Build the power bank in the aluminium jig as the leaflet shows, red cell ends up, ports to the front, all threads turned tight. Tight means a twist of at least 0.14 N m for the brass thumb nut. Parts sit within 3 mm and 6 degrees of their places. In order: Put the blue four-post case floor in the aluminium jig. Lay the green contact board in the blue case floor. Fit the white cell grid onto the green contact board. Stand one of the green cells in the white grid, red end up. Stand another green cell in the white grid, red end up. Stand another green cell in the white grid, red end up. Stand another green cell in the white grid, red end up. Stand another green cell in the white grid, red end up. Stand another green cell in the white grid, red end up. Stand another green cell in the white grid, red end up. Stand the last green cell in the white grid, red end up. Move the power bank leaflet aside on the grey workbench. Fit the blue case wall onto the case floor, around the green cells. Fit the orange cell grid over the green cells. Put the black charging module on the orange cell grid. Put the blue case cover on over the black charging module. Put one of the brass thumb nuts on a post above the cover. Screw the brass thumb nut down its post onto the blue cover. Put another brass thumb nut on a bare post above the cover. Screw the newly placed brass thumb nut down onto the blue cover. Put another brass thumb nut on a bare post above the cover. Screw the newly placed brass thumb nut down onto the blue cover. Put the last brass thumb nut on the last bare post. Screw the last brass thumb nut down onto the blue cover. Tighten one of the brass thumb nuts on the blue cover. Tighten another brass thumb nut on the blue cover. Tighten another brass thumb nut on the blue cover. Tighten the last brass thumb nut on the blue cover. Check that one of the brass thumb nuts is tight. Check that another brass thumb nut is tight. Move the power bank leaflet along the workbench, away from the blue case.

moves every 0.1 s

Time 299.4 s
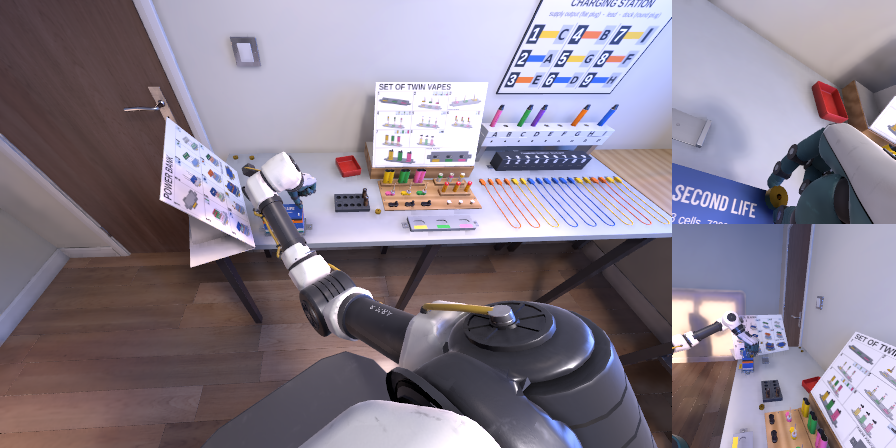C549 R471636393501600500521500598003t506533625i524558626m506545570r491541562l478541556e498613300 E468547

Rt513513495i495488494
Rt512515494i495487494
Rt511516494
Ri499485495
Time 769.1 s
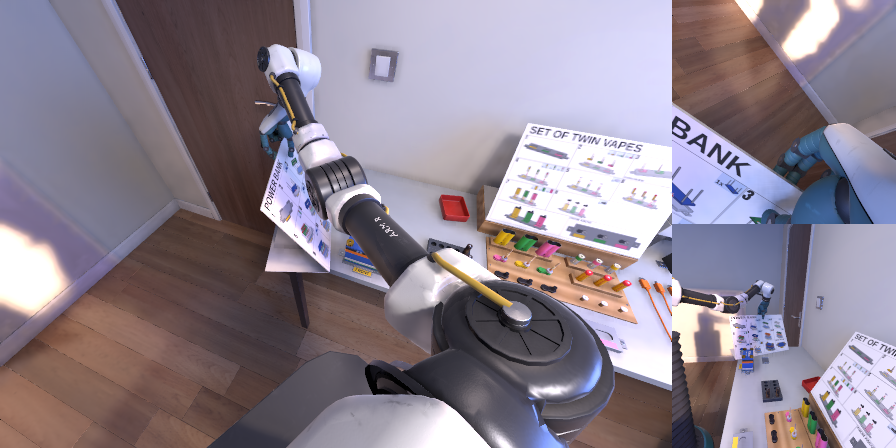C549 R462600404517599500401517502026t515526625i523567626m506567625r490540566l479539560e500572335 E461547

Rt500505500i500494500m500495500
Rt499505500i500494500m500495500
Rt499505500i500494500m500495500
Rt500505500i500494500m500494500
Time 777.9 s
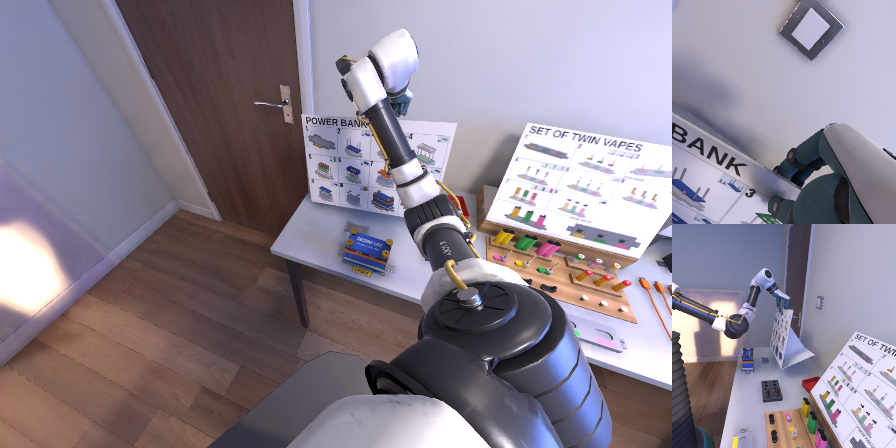C549 R531580408503600508532492594000t515539624i524552625m506552624r490543556l478542551e549591332 E461547

R492501500501501500500
R486506502501502500500
R489511504500502501500m499492496
R500512506499501501500
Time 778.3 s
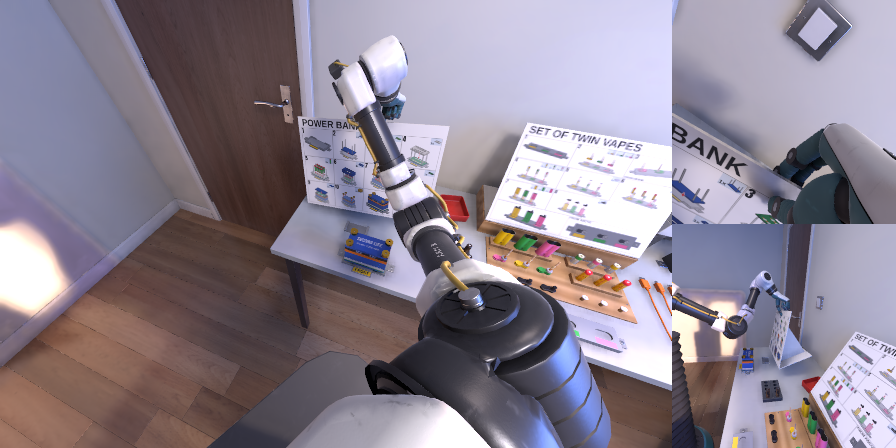C549 R528583409503600508534491594000t515539624i524552625m506552624r490543556l478542551e544594332 E461547

R510511509498500501500
R514508511
R513507512498500501500
R512507513497500501500
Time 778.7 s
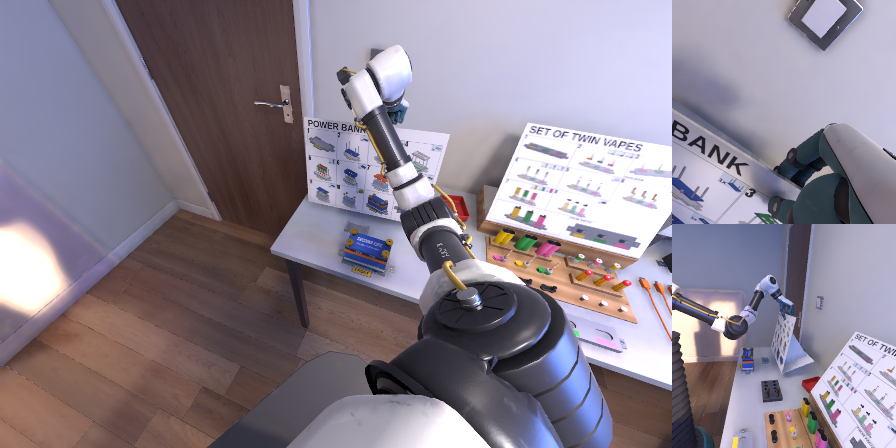C549 R532588414502600505535494594000t514539624i524552625m505552624r490543556l478542551e548593332 E461547

R511507513496500502500
R511507513495500502500
R512509514494500502500
R511508514494500502500
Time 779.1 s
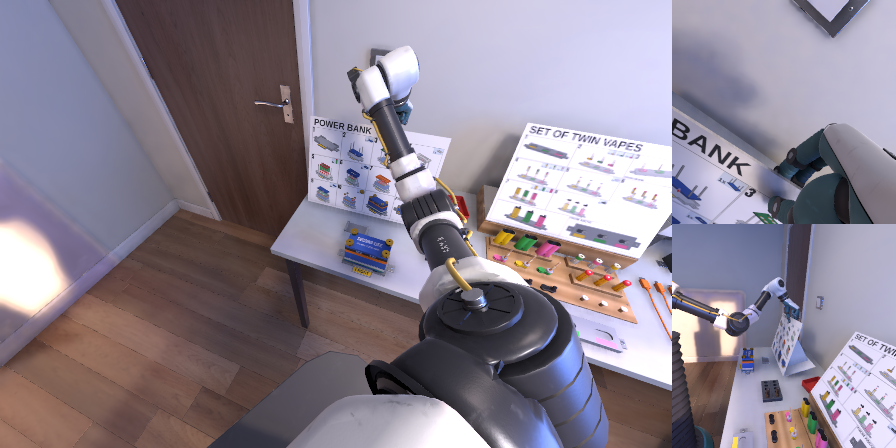C549 R537593420499600497534504594000t514539624i524552625m505553624r490543556l478542551e547589334 E461547

R510508514494500502500
R510508514493500502500
R510510514493500502500
R509510512494500502500i498494498m500491495
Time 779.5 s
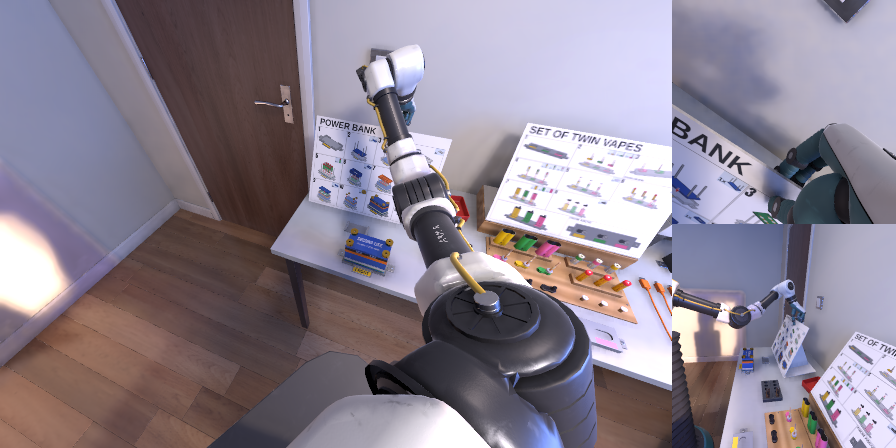C549 R542597427495599487534514593000t514539624i524552625m505553624r490543556l478542551e541581339 E461547

R504507506497500501500
R501503501499500500500
hold
R499498497
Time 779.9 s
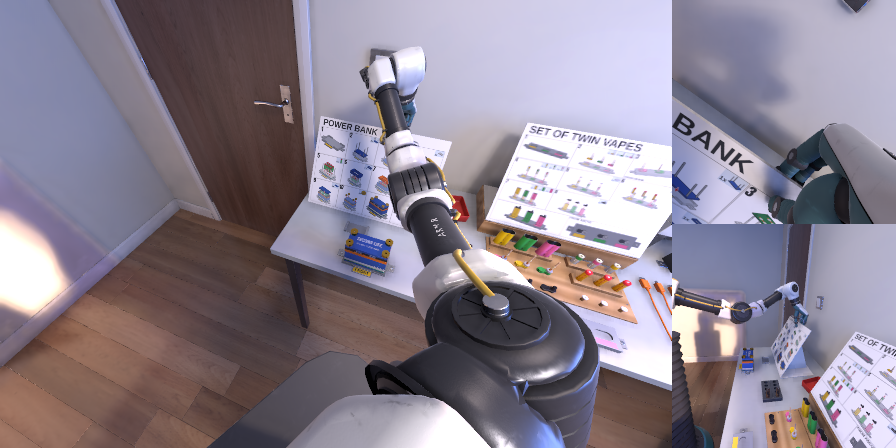C549 R543599429494598483534518592000t514539624i524553625m506553625r490543556l478542551e538578340 E461547

hold
hold
R500499498
R500502498
